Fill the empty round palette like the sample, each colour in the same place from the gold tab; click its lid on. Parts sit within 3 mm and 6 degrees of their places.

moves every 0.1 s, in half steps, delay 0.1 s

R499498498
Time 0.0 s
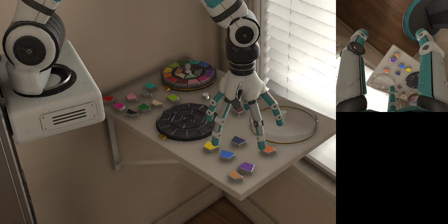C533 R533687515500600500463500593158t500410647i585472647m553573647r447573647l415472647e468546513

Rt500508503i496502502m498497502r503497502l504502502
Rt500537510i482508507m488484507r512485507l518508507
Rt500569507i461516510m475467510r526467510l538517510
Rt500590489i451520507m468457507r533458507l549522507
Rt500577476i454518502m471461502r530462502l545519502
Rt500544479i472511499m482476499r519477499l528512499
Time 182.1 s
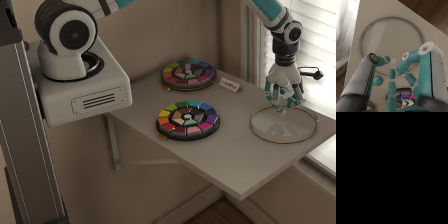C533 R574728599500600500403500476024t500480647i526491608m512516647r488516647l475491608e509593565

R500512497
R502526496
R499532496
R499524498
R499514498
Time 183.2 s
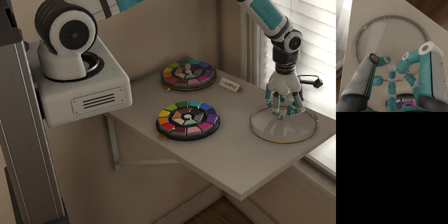C533 R574735599500600500403500476021t500482647i526491608m511515647r489515647l475491608e511599566

Rm499498499
Rt500502499m498498498r502498499
Rt500503499m497497497r503497498
Rt500504498m497496497r503496497
Rm497496497r503495497
Rt500504498m496495498r504495496
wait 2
R498474497
R496450498
R486442501500502500500
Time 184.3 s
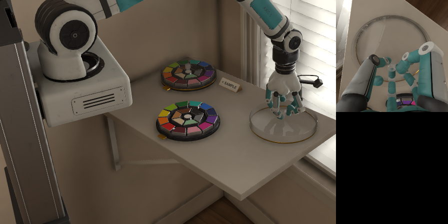C533 R574733599500600500403500476016t500483647i526491608m509513647r490513646l475491608e511597566

R467450502
R442462505500504500500
R420474509500504500500
R401486511498504501500
R391494511
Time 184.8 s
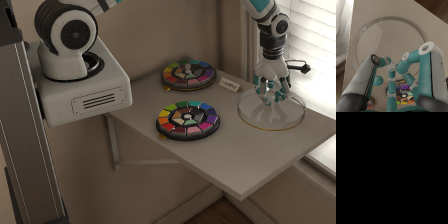C533 R562722601500600500402500478016t500483647i526491608m509513647r490513646l475491608e504582567

R388498513500502500500
R388498513
R388498513
R388498510
R388498510
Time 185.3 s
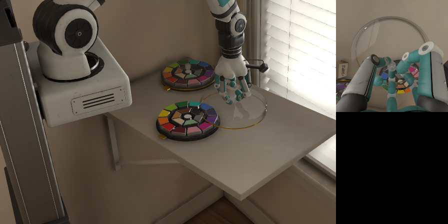C533 R532722605501600500402501480016t500483647i526491608m509513647r490513646l475491608e492571573

R389498512501498502500
R399500512501496502500
R414504508501494502500
R438514506
R460518502
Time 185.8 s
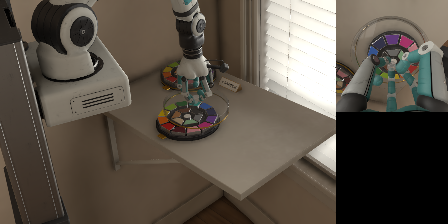C533 R505722609501600500403501477016t500483647i526491608m509513647r490513646l475491608e479565579

R480510500498498501500
R493502498
hold
hold
R499510498498500497500
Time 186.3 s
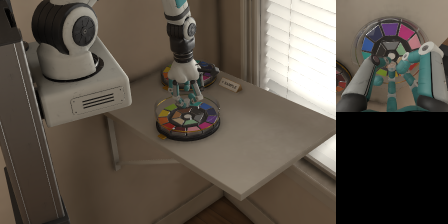C533 R499725610500600499403500476016t500483647i526491608m509513647r490513646l475491608e478567582

R497522500494500492500
R497526500494500492500
R499520498
R499514496
R499510496
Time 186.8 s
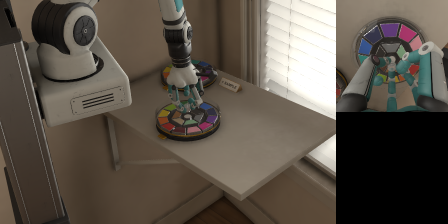C533 R499731610504600496403503476016t500483647i526491608m509513647r490513646l475491608e478571586

R499506498
R499504498
R499502498
hold
hold
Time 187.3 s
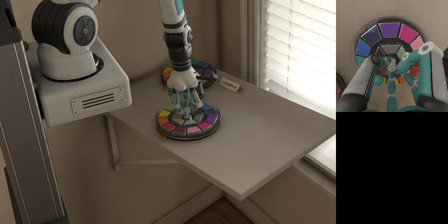C533 R499733610504600496403503476016t500483647i526491608m509513647r490513646l475491608e478573587

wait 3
R500498497
hold
hold
R499504496
R499508496
R500510497
R500514497t500501500m501501500r501501502
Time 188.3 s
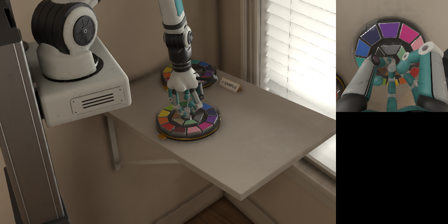C533 R499734610504600496403503476016t500483647i526491608m509513647r490513646l475491608e479574587

R500518497m502501500r502500502
R500518497m502501500r503499501
R501520494t500502500m502501501r503498501
Rt500502499m501501502
Rt500503499m500500502
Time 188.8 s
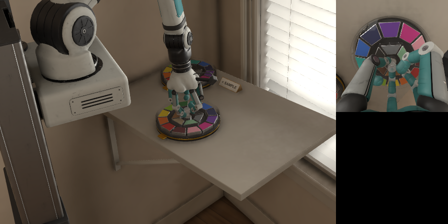C533 R499734610505600497403504476017t500483647i526491608m510513646r491513646l475491608e479575588

hold
R504518495t500502499m499500500r499502501
R504512495m498501500r498503501
R502504496t500503498m498502500r497504502
R502496496t500504498m498501501r498504503
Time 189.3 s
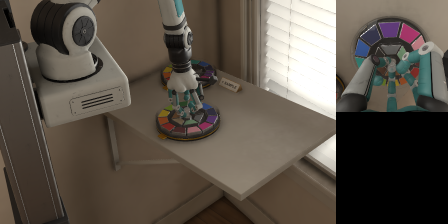C533 R499734610504600496403503476017t500483647i526491608m509513646r490513646l475491608e479574588

R499492496
R499488496t500504499m498498500r500501502
R498488497t500499501m501497498r503496498
R498490497m502495497
Rm503496498r503495496
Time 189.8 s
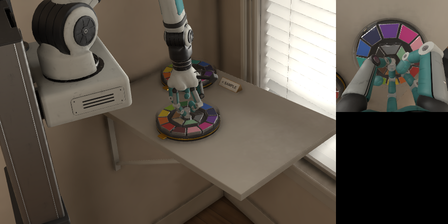C533 R499732610504600496403503476019t500483647i526491608m509514647r489515648l475491608e478573587

Rm502496498r503495496
Rt500501499m500498499r504494496
Rt500492498m505504500r497504499
Rt500493498m504505500r496505500
Rt500492498m503505500r496505500
Rt500494501m502507500r496506501
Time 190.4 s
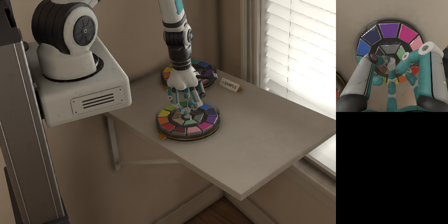C533 R499732610504600496403503476023t500479646i526491608m514512645r489515646l475491608e478572586

Rt500497501m501506501r498503501
Rr499502500
Rt500501500m500503501
hold
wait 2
R500480497506500505500
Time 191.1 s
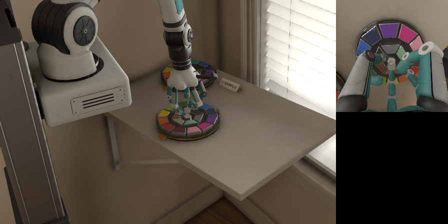C533 R499732610504600496403503476037t500473646i526491608m516521646r485521647l475491608e478572586

R499458496509500508500
R497430492508500507500
R491408487502500503500
R482398476
R474398465
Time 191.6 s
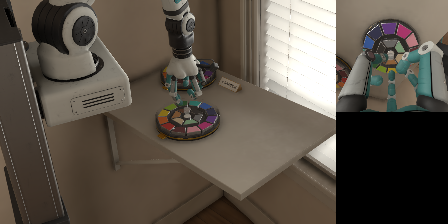C533 R499718609500600501403500476037t500473646i526491608m516521646r485521647l475491608e475561578

R468410457
R468426457
R475448466
R483466477
R492484489
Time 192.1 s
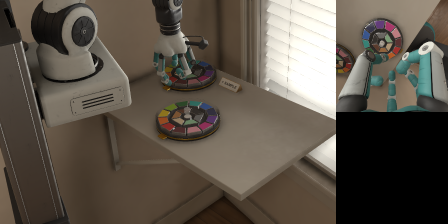C533 R491696599500600501403500476037t500473646i526491608m516521646r485521647l475491608e462544561

hold
hold
hold
hold
hold
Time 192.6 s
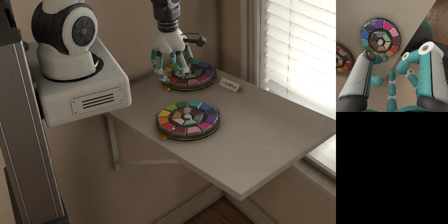C533 R490695598500600500403500476037t500473646i526491608m516521646r485521647l475491608e460542559

hold
hold
hold
hold
hold
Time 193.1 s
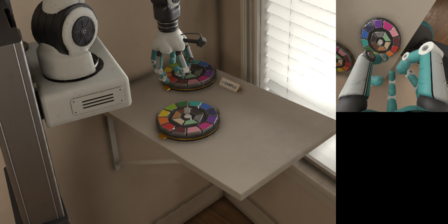C533 R490695598500600500403500476037t500473646i526491608m516521646r485521647l475491608e460543559

hold
hold
hold
hold
hold
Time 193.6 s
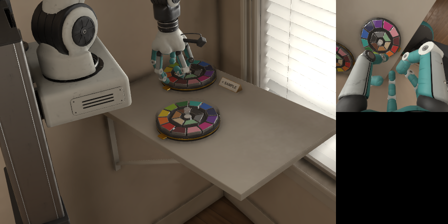C533 R490695598500600500403500476037t500473646i526491608m516521646r485521647l475491608e460543559

done
